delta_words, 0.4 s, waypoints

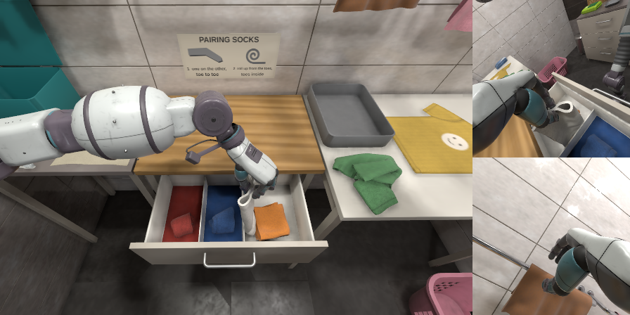R 323 61 654, -1 65 76, 0 -76 65, 52, tips 21 22 153, 30 94 155, 6 94 155. L 48 518 287, 0 100 0, -93 0 37, 0, tips 25 -43 154, 29 -65 155, 6 -62 154. Base. Head 0 52. Camera 1403, 0 79 61, 100 0 0

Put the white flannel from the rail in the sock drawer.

R open 1t500500500 L right 62 down 12 away 5 ccw 11 close 1t498487496i500510496m500502498 B500500500 E500500
